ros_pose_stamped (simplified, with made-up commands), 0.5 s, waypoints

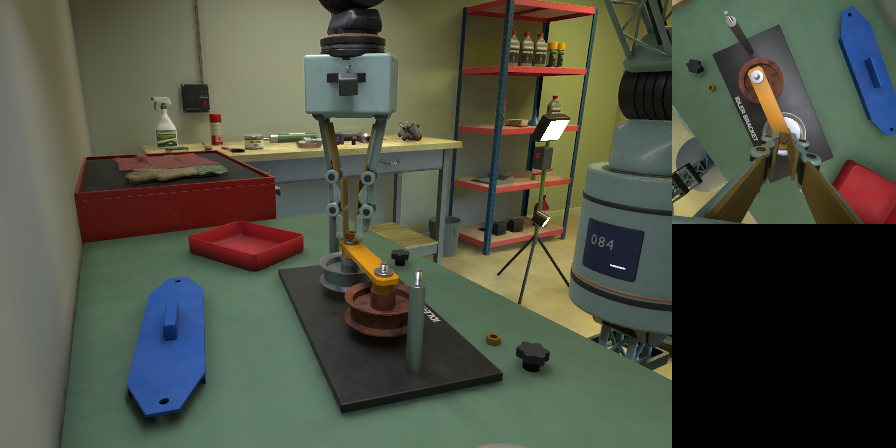R 801 -4 127, 0 0 -100, 75 -66 0, 15. Camera 1119 573 314, -43 -86 -28, -89 45 0
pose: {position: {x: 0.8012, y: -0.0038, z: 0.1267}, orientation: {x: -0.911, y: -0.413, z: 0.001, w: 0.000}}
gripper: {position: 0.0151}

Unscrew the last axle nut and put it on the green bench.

pose: {position: {x: 0.8014, y: -0.0039, z: 0.1267}, orientation: {x: -0.851, y: -0.525, z: 0.001, w: 0.000}}
gripper: {position: 0.0000}
